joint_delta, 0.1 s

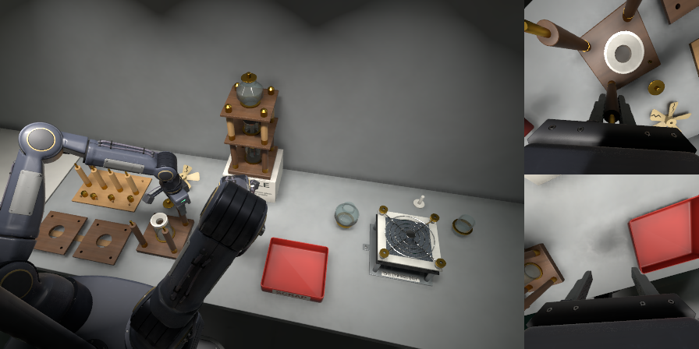R joints 22 20 16 118 -36 46 32, 382 -278 981, 1 0 -100, -23 -97 0, 72. L joints -7 64 33 87 -57 61 -151, 468 -35 916, 0 0 -100, 61 79 0, 23. Torso joints 585. Base. Camera -119 -472 1887, 63 15 -77, 21 -98 -2

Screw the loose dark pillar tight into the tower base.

L501500500501499500497514 B500500500
